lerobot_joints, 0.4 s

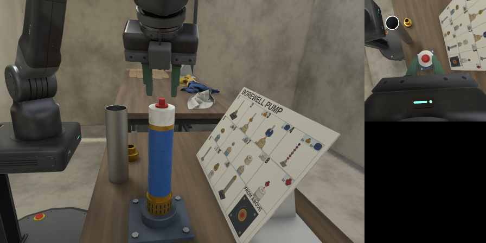R joints 49 45 45 24 109 54, 449 -402 1038, 8 50 -87, 99 -15 0, 35. Torso joints 387. Base. Camera 406 -839 1129, 18 92 -33, 98 -17 6
{"j1.pos": 48.6, "j2.pos": 44.9, "j3.pos": 44.9, "j4.pos": 24.0, "j5.pos": 108.9, "j6.pos": 54.2, "grip.pos": 32, "t1.pos": 387.3, "forward.pos": 0.0, "left.pos": 0.0, "turn_left.pos": 0.0}

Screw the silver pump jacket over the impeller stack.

{"j1.pos": 44.6, "j2.pos": 33.5, "j3.pos": 60.6, "j4.pos": 15.9, "j5.pos": 99.4, "j6.pos": 50.6, "grip.pos": 74, "t1.pos": 387.3, "forward.pos": 0.0, "left.pos": 0.0, "turn_left.pos": 0.0}
